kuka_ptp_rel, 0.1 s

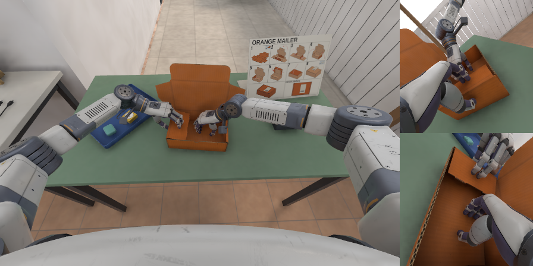R joints 69 29 -96 83 86 -36 -20, 558 -25 797, 1 0 -100, 34 94 0, 40, tips 15 20 124, 21 74 125, 4 77 125, -12 78 122, -28 81 109. L joints 52 38 -63 71 122 -66 -84, 554 119 850, -3 -38 -92, 6 92 -39, 46, tips 15 -17 124, 24 -77 125, 6 -79 126, -10 -40 66, -21 -39 59. Torso joints 703. Base. Head 0 55. Camera 120 0 1404, 58 0 -81, 0 -100 0

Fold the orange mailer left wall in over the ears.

R: GRIP(44.4)
L: PTP_REL {A1 0.26, A2 0.05, A3 -0.38, A4 0.34, A5 -0.61, A6 0.25, A7 0.57}
L: GRIP(43.9)
L: SET_index({index_x -0.3, index_y 1.5, index_z 0.1})
